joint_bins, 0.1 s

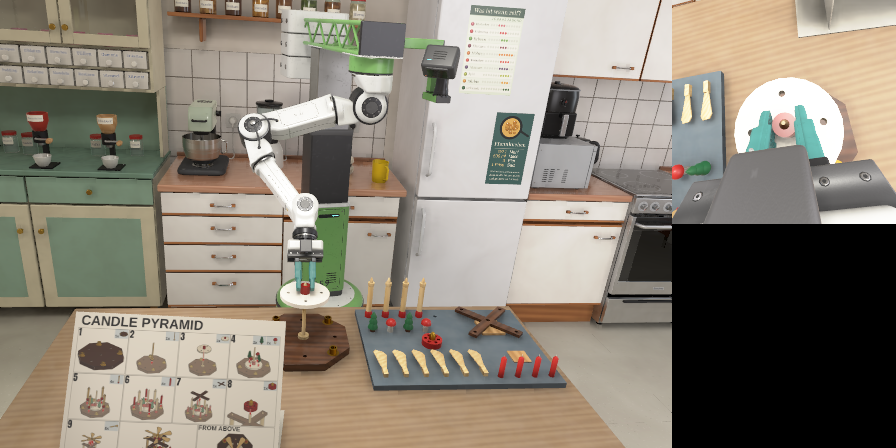R joints 99 79 -136 115 -4 -34 88, 735 -295 184, 69 -14 -71, -20 -98 0, 25. Torso joints 597. Base. Camera 1909 -623 834, -88 30 -36, 30 95 6

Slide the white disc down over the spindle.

129 121 127 120 124 131 127 0 128 128 128 128
